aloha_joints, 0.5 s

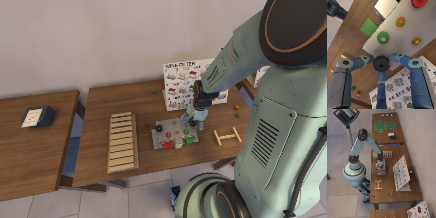R joints 2 17 135 1 23 -15, 336 -9 141, 0 0 -100, 98 22 0, 42, tips 0 -29 146, 25 14 146, -25 15 147. Torso joints 314. Base. Head -10 56. Camera 39 198 754, 55 -10 -83, -17 -98 0
[0.028, 0.298, 2.355, 0.009, 0.401, -0.260, 0.30, 0.000, -0.029, 0.146, 0.025, 0.014, 0.146, -0.025, 0.015, 0.147, 0.314, 0.000, 0.000, 0.000, -0.175, 0.979]

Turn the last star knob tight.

[0.021, 0.297, 2.358, -0.014, 0.398, -1.403, 0.30, 0.000, -0.029, 0.146, 0.025, 0.014, 0.146, -0.025, 0.015, 0.147, 0.314, 0.000, 0.000, 0.000, -0.175, 0.979]
